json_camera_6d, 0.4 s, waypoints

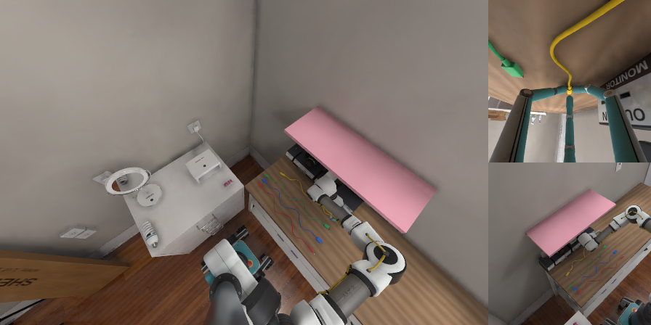R 571 335 930, 54 76 35, 83 -56 -6, 13, tips 0 -13 200, 11 7 199, -11 7 200. Base. Camera 1758, 0 -47 -88
{"arm": {"position": [0.571, 0.335, 0.930], "rotation": [-0.154, -0.318, 0.936, 0.825, -0.562, -0.056], "gripper": 0.013, "thumb": [0.000, -0.013, 0.200], "index": [0.011, 0.007, 0.199], "middle": [-0.011, 0.007, 0.200]}, "base": [0.000, 0.000, 0.000]}

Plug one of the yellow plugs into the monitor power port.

{"arm": {"position": [0.571, 0.336, 0.932], "rotation": [-0.154, -0.319, 0.935, 0.825, -0.563, -0.056], "gripper": 0.014, "thumb": [0.000, -0.013, 0.199], "index": [0.012, 0.007, 0.199], "middle": [-0.011, 0.007, 0.200]}, "base": [0.000, 0.000, 0.000]}
